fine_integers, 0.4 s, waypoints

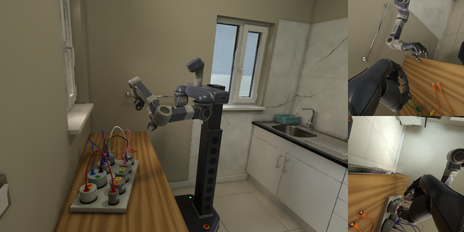R 348 -167 981, 60 58 -54, -69 72 0, 19, tips 15 23 124, 15 70 125, 7 44 74, -10 40 66, -21 39 59. L 461 -29 1169, 21 -15 -97, 57 82 0, 0, tips 17 -40 105, 20 -52 107, 6 -44 68, -10 -41 61, -21 -40 55. Base. Camera 604 1325 1504, -28 -92 -26, -96 27 6
34799,-16734,98098,-8140,20212,4445,1864,1538,2346,12444,1506,7032,12521,669,4388,7420,-960,4014,6616,-2108,3885,5926,46056,-2933,116936,8640,27577,-1176,0,1722,-4038,10549,2029,-5199,10725,647,-4407,6766,-956,-4105,6052,-2104,-3997,5488,0,0,0

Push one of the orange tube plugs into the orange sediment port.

34718,-16721,98037,-8134,20211,4453,1922,1534,2158,12443,1504,7221,12519,661,4368,7383,-969,4035,6551,-2131,3929,5914,46303,-2796,116336,8335,27859,-1064,4,1746,-4117,10450,2032,-5145,10647,649,-4418,6748,-978,-4047,5887,-2112,-4086,5319,1,-48,-2
